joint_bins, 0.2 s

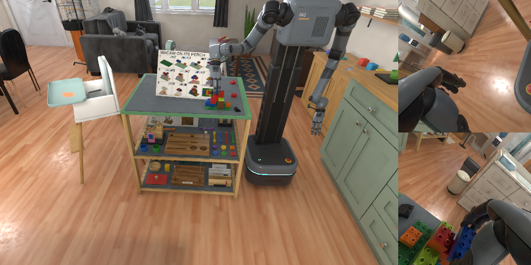R joints -37 14 39 126 52 -71 -29, 259 -524 930, -1 -1 -100, 100 -4 -1, 57, tips 17 10 124, 27 84 125, 6 84 124, -14 43 56. L joints -28 23 -45 55 42 30 -40, 112 260 541, 20 14 -97, -85 52 -9, 96, tips 17 13 122, 29 -106 123, 6 -107 125, -18 -107 121. Torso joints 776. Base. Camera 1532 -633 1520, -81 1 -59, -1 100 2

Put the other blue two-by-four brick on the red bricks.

128 127 125 124 126 132 125 114 128 128 128 128 128 128 128 128 128 128 128 128 128 128 128 128 128 128 128 255 128 128 128 128 128 128 128 128 128 128 128 128 128 128 128 128
